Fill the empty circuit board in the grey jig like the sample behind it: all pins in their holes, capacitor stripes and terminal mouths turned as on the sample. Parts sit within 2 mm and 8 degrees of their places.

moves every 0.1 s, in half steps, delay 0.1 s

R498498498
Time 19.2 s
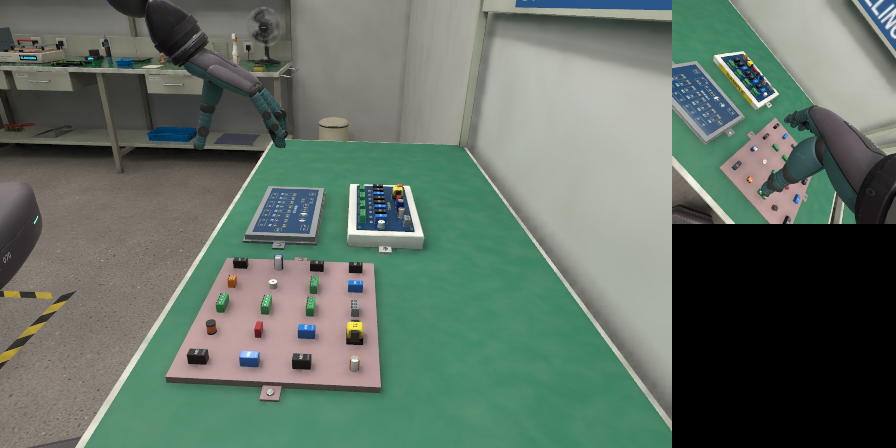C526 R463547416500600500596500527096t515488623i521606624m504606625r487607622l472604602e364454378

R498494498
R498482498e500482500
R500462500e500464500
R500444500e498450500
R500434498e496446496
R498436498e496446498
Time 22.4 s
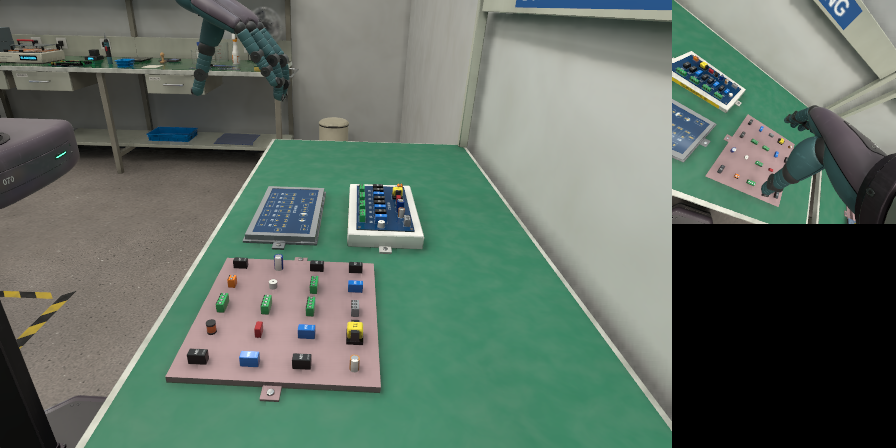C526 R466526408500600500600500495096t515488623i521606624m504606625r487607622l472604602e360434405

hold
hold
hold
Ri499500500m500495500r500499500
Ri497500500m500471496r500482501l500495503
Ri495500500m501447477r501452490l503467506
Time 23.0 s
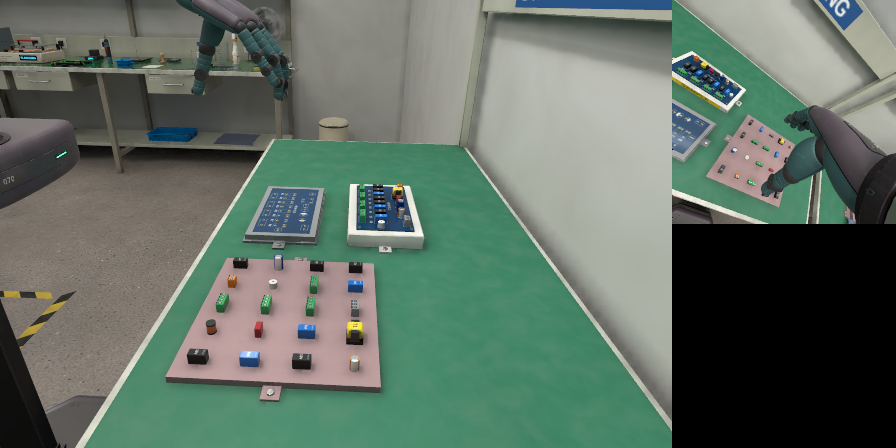C526 R466526409500600500600500495096t515488623i520606624m504596625r487601622l472603603e360434405

Rm502448460r502438461l507440489
Ri497500500m502470456r502458450l507444460
Rr501484463l502472455
Rm500499489r501498481l501495473
Rm500499497l501500492
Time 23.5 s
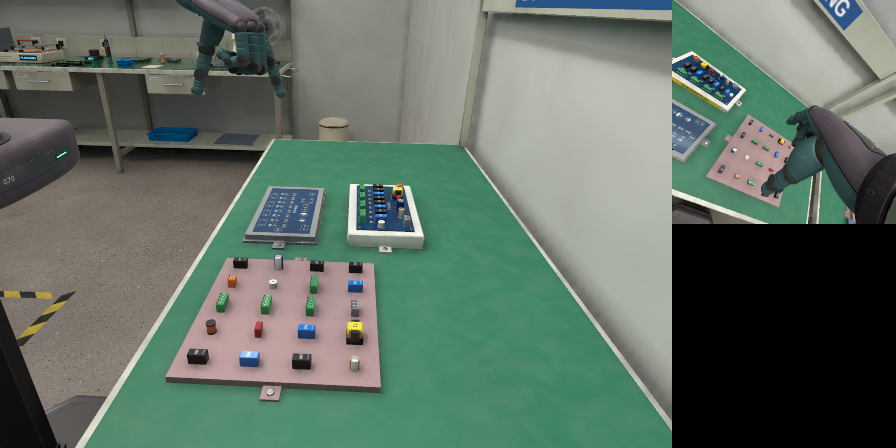C526 R466526409500600500600500495071t515488623i515605624m506544576r490540573l478538566e360434405

Rt500504501i500493501r500500495l501500495
R496504491t500512501i500484501l500501496
R493512479t500514501i500485501
R490522459t500513500i500487500
R486532444t500512500i500487500
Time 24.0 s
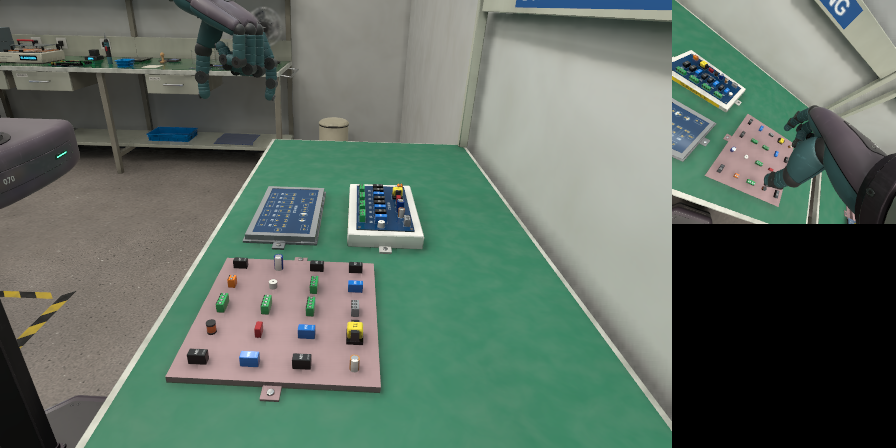C526 R466527407500600500600500495050t515501624i515589625m506543575r490540566l478539560e360434405

R482546424t500513500i500488500
R478558411t500513500i500489500
R476572399t500511500i500495500
R477580395t500499500i500499500
R477588395t500508499i501488498m500500499r500500499l501500499
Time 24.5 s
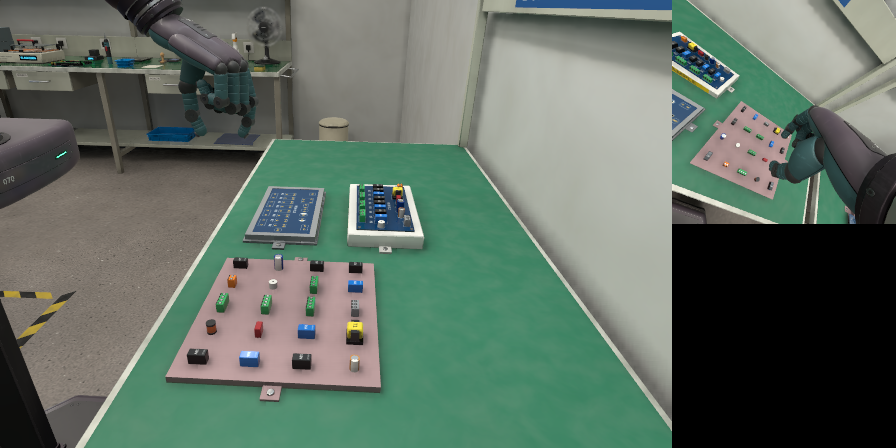C526 R462538392500600500600500495025t515519624i515574625m506543574r490540566l478539560e365434407

R477594396t500502500i500498500m500501500r501500500l501500500
R478602402t500504500
R478608409r500500501
R480614418e615538439
R482618426e623550439
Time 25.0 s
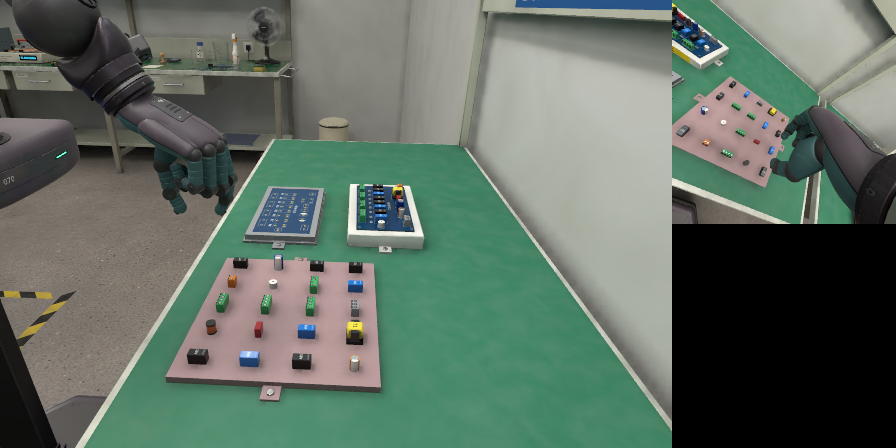C526 R458558373499600500600501495021t515521624i515572625m506544574r490540566l479539559e383437402

R485622440
R488624449
R491618461
R493608471
R496590483
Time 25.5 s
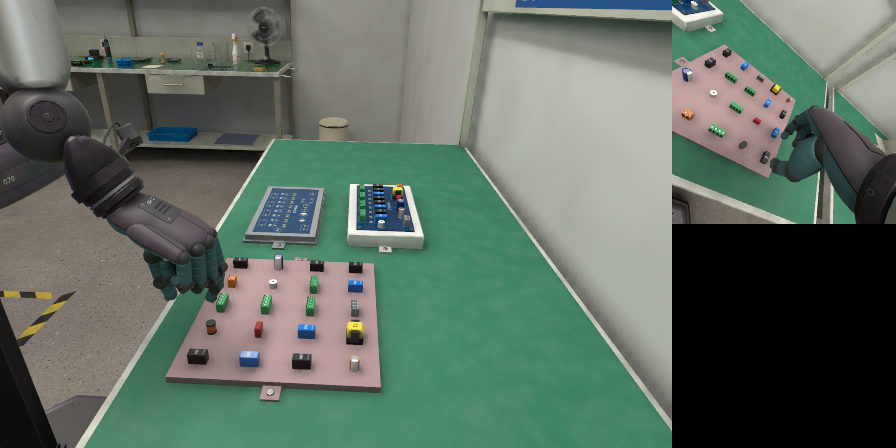C526 R456584361500600500600500495021t515522624i515572625m506544574r490540566l479539560e412452389

R496572491
R497550497
R498534499
R498520500
R498512500
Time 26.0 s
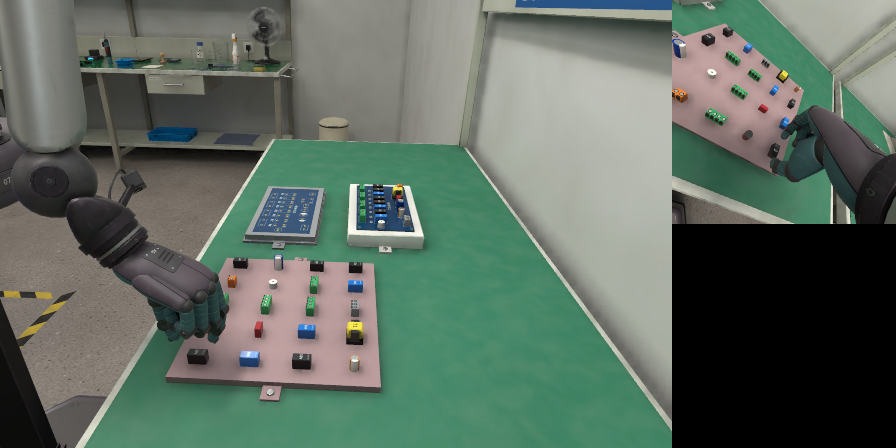C526 R456594360500600500600500495021t515522624i515572625m506544574r490540566l479539560e421460387

R498506500
hold
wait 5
R496498499
hold
hold
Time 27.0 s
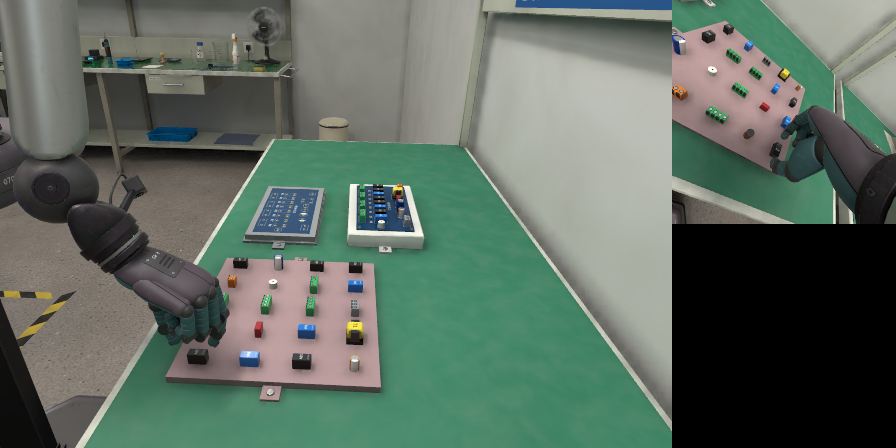C526 R456596360500600500600500495021t515522624i515572625m506544574r490540566l479539560e423461387

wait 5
R501504498t500505500i500496500
R505508495
R505520495t500505500i500495500
R501530496t500504500i500495500
R500528498t500504500i500495500
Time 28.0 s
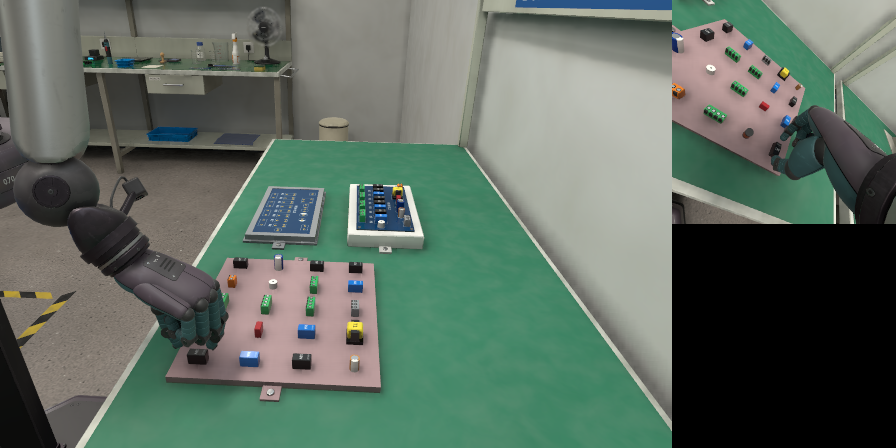C526 R456597360500600500600500495014t515526624i516568625m506544574r490540566l479539560e424463386

R498520499t500504500i500495500
R498510500t500501500i500499500
Rt500505498i500495498m500500499r500500499l500500499
Rt500509497i501491497m500500497r500500497l500500497
Rt500511497i501489497
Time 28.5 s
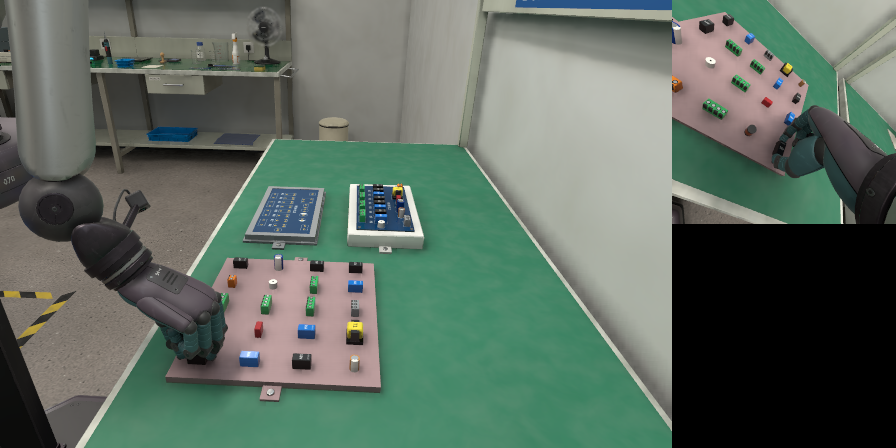C526 R456601359500600500600500495010t515529624i515564625m506544574r490540566l479539559e427466386

Rm500500497r500500497l501500497
Rm500500497r500500497
Rt501511497m500500497r500500497l501501498
Rm500500497r500500497l500500498
R498498500
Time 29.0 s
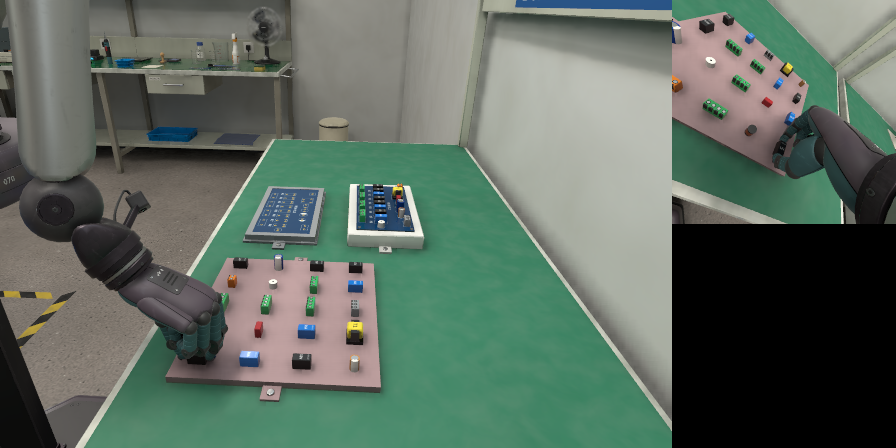C526 R456601359500600500600500495009t515529624i515564625m506544569r490540561l479540555e427466386

R498486500m500500497r500501497l500500498
R499472502e475474500
R499452515m500500497l500501498
R502442533
R508446568t501510498m500500497r499501499l500501499
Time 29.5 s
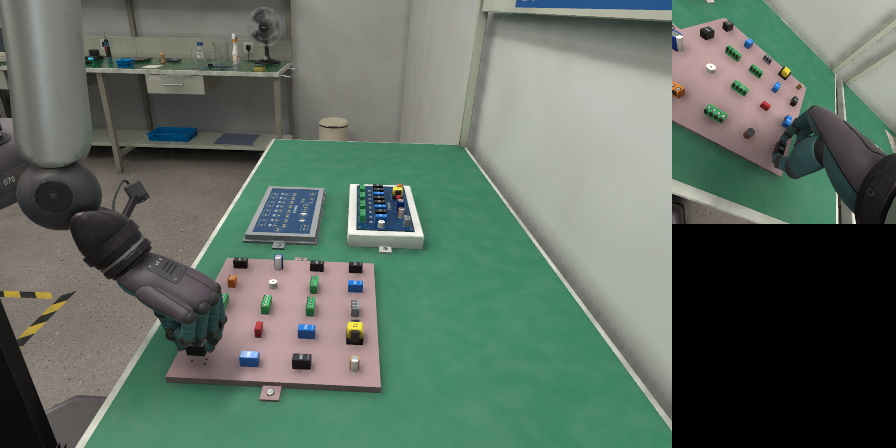C526 R456596360500600500600500495009t515530624i515564625m507544565r490541558l479540552e424463386

R512462600
R516478626
R517490640t501510497m500501500r500501499l500501499e501492633
R517496646e502504662
R517498648e492514681
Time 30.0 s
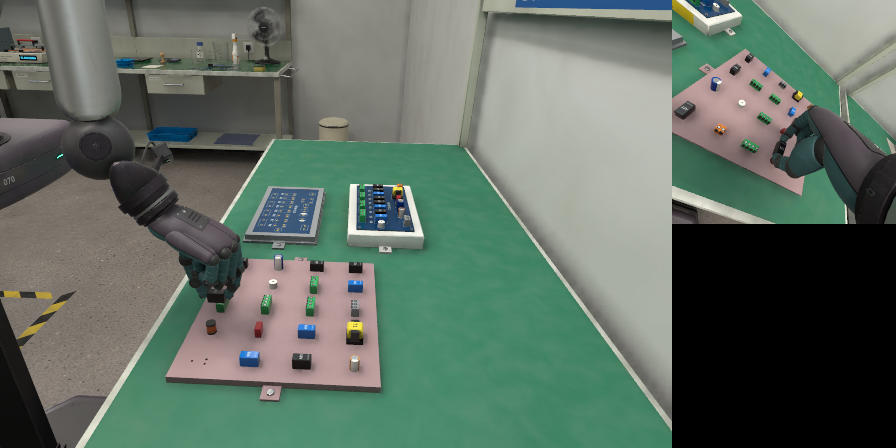C526 R459590381500600500600500495010t515530624i515564625m507545563r490542556l478542551e419456402

R517498648e475520685
R517498648e458526683
R517498648e440530677
R517498648e427534666
R517498648e415536650
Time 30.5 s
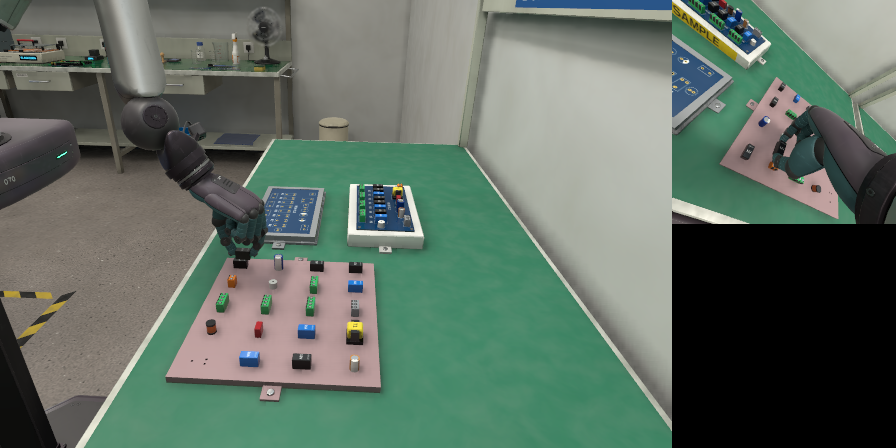C526 R464590414500600500600500494010t515530624i515564625m507545563r490542556l478542551e411461444

R520496650e411536633
R518496650e408536615
R518498650500500498500e414534595
R517498648e421532575
R517498648e435524555
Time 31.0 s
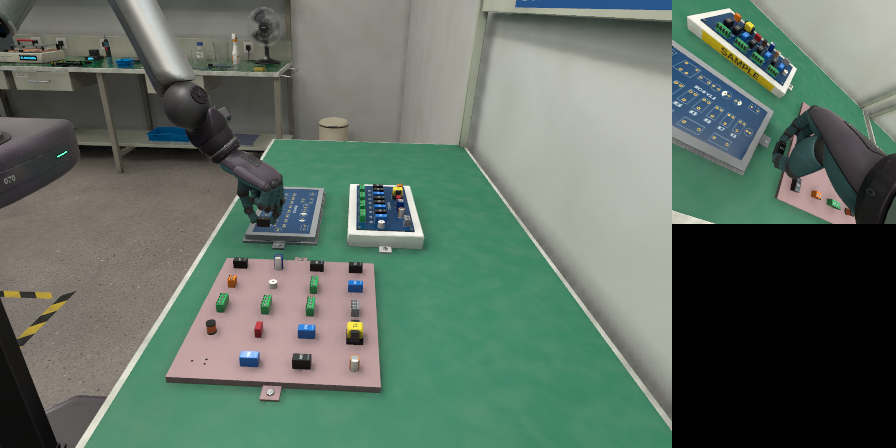C526 R467590440500600500600500494010t515530624i515564625m507545563r490542556l478542551e398466463

R517498646e453516536
R517498648501500498500
R519498646
R519496646
R518496644
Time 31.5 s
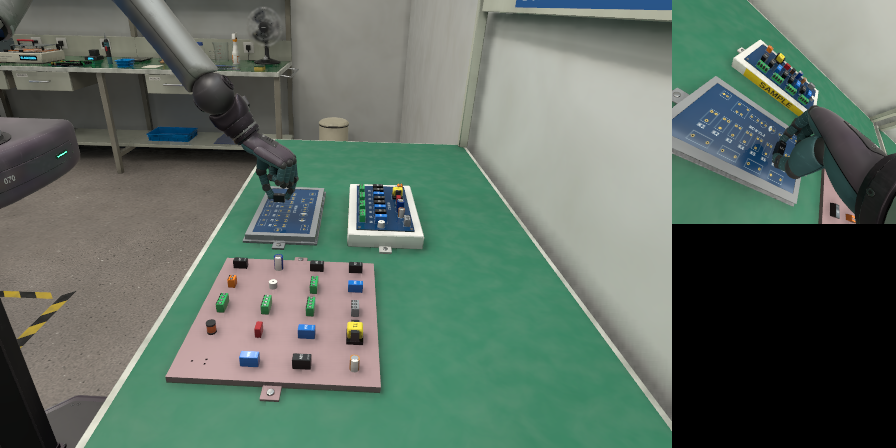C526 R471590470501600500600499494010t515530624i515564625m507545563r490542556l478542551e389469470

R517496638
R515502622
R510508602
R508518566
R502528534
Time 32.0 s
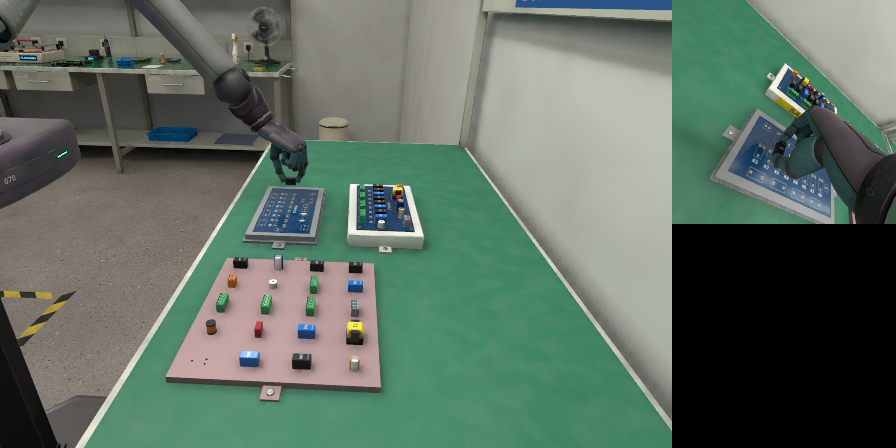C526 R475592496501600500600499494010t515530624i515564625m507545563r490542556l478542551e395473470

R501526512
R499522502
hold
R497508497
hold
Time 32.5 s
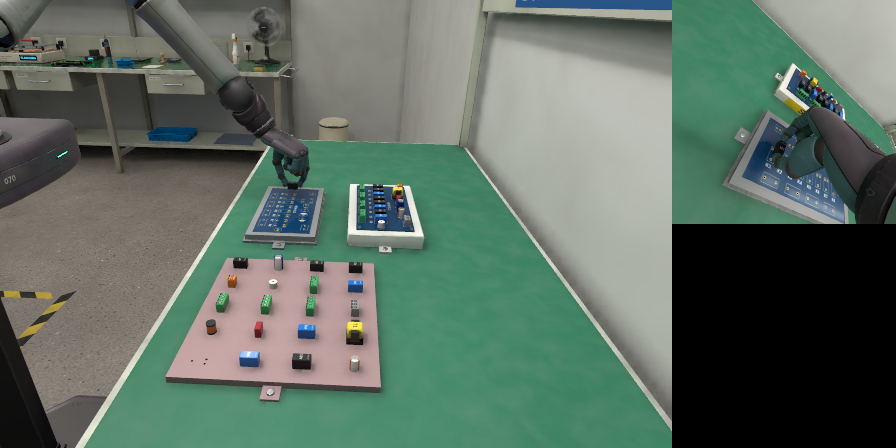C526 R475596498501600500600499494010t515530624i515564625m507545563r490542556l478542551e395476472

hold
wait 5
R497496497
hold
hold
hold
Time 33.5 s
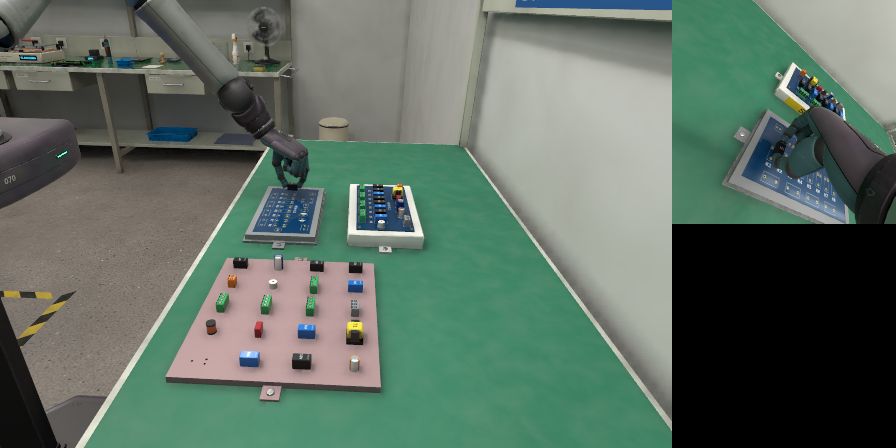C526 R475596498501600500600499494010t515530624i515564625m507545563r490542556l478542551e395476473

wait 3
R494504499
R490508500
R489510498
hold
R495504497
R498504499
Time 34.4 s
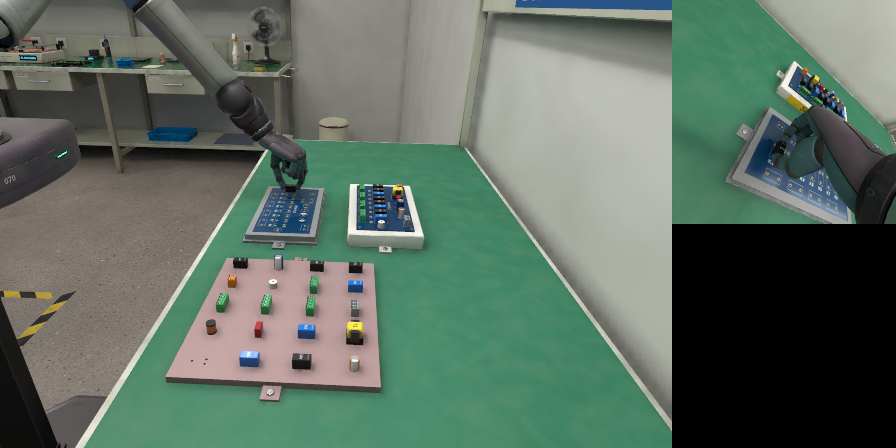C526 R474597498501600500600499494010t515530624i515564625m507545563r490542556l478542551e394477474

R498506499
R500508498
hold
hold
hold
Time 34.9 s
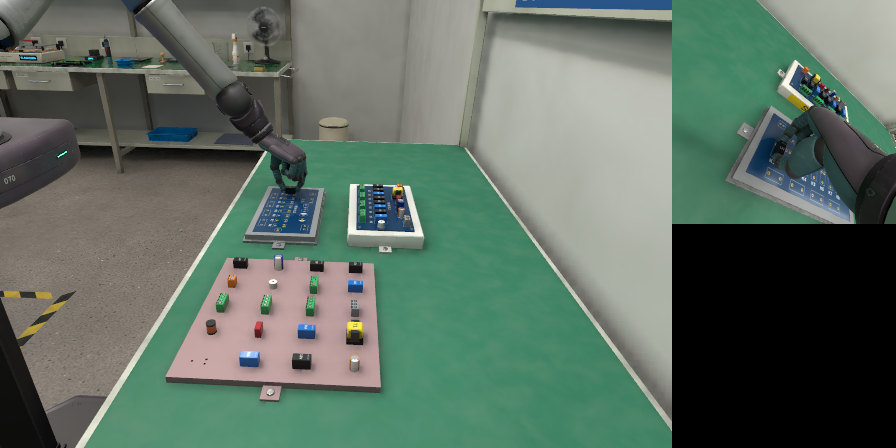C526 R474598498501600500600499494010t515530624i515564625m507545563r490542556l478542551e394478474

hold
hold
R498506499t501516495i503483494r500501500l500500501
R498512499t501523492i504476490
R498514499t502524492
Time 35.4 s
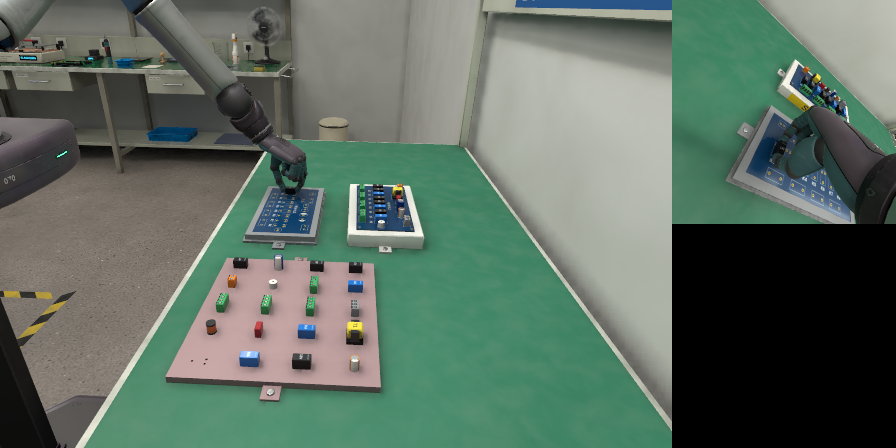C526 R474599498501600500600499494009t515530624i515563625m507545563r490543556l478542551e394479475

R498516499l501500500
hold
hold
hold
hold
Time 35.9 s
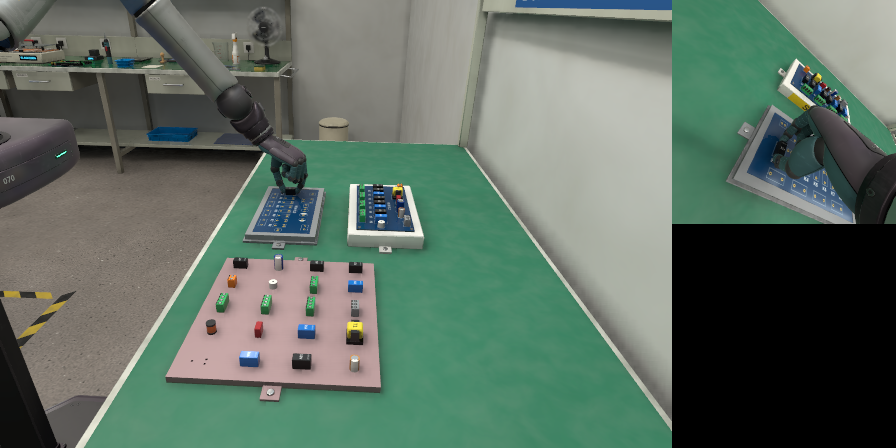C526 R474600498501600500600499494009t514530624i515562624m507545563r490543556l478542551e395479475

R497504497t502519494i503483494
R497498497t501506499i501494499
R497496497t500499500i500501500
R498494499t500497500i500503500
R498484499t500495500i500504500
R499472496t500493500i500507500m500498503r500499502l501498502
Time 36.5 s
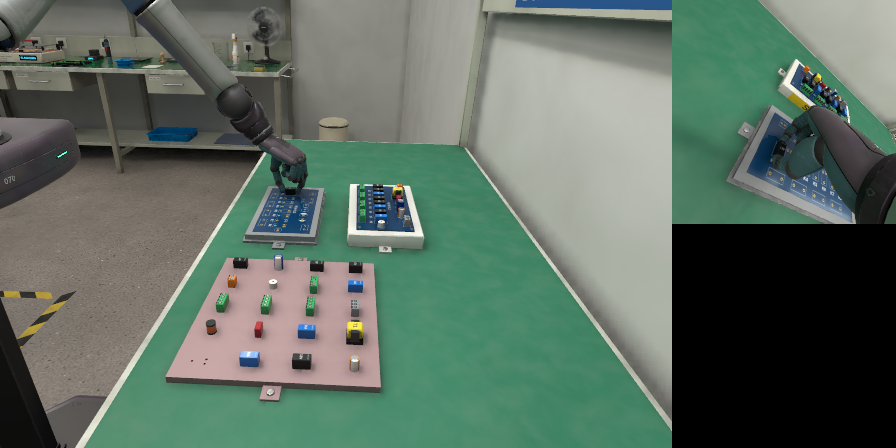C526 R474599498501600500600499494013t514527624i515566625m507545563r490543556l478542551e395478474

R500454484t501495500m500498507r500498506l500499503
R502448465m500498507r500499504l500498506
R506454431m500500506
R509472399m500500505r500500502l500500503
R513486373l500500502
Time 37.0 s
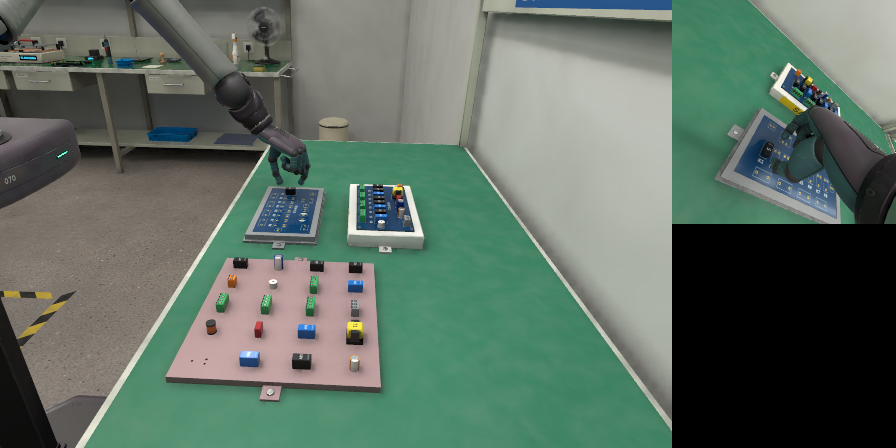C526 R474592494501600500600499494021t515521624i515572625m507543571r490541561l478540557e395472470

R514494361r500500502
R515498357r500500502
R514498355r500500502l501500501e510506500
R514498353e520512497
R516498352500500500500r500499501e529514493
